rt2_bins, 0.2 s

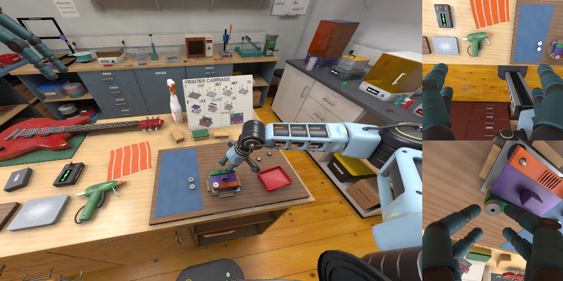R 462 -155 957, 25 14 -96, -50 87 0, 29, tips 19 -23 131, 19 23 131, -19 22 131, -19 -22 131. L 476 303 1351, 0 0 -100, 0 -100 0, 112, tips 19 66 131, 19 -66 131, -19 -66 131, -19 66 131. Base. Head -10 45. Camera 134 -14 1448, 69 -12 -71, -17 -98 0

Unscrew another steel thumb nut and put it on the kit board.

0 128 128 127 127 128 114 189 128 128 128 128 128 128 128 128 128 128 128 128 128 128 128 128 128 128 0 128 128 128 128 128 128 128 128 128 128 128 128 128 128 128 128 128
